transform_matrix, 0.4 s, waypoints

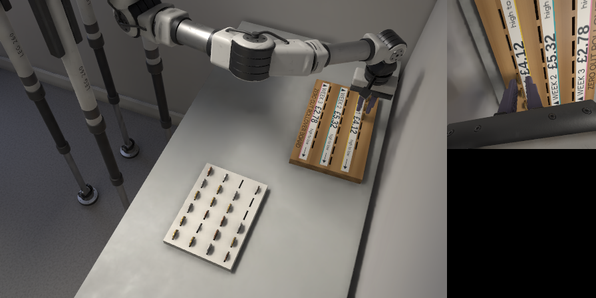R 835 218 70, 0 0 -100, -98 -18 0, 16. Base. Camera 897 -682 978, -30 51 -81, 86 51 0
matrix: 0.179 -0.984 0.004 0.835 -0.984 -0.179 0.001 0.218 0.000 -0.004 -1.000 0.070; gripper: 0.016
base: 0.000 0.000 0.000

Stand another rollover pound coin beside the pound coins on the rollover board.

matrix: 0.159 -0.987 0.002 0.765 -0.987 -0.159 0.005 0.089 -0.005 -0.003 -1.000 0.105
